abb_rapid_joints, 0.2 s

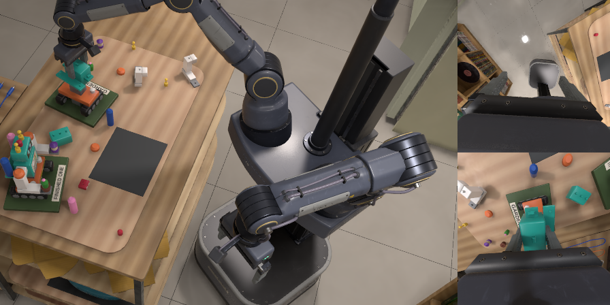R joints 36 35 -5 63 -14 70 -145, 453 -577 1020, -1 0 -100, 94 33 -1, 43. L joints -13 20 0 79 -20 86 16, 475 198 1190, 0 0 -100, 0 -100 0, 110. Torso joints 579. Base. Camera 860 432 2237, -42 -36 -83, -79 60 13
T_ROB_R: MoveAbsJ [35.8,34.5,-4.8,63.3,-13.9,69.8,-145.3], vmax, fine, tool0;
T_ROB_R: g_MoveTo 43.5;
T_ROB_L: MoveAbsJ [-13.4,20.2,0.3,79.2,-19.6,85.8,16.0], vmax, fine, tool0;
T_ROB_L: g_MoveTo 110.0;
Set_torso [578.6];
Set_base [0.0,0.0,0.0];

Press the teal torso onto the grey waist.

T_ROB_R: MoveAbsJ [36.8,36.1,-3.2,62.2,-15.0,68.9,-152.6], vmax, fine, tool0;
T_ROB_R: g_MoveTo 33.5;
T_ROB_L: MoveAbsJ [-13.4,20.1,0.3,79.3,-19.6,85.8,16.0], vmax, fine, tool0;
Set_base [0.1,-0.1,0.0];
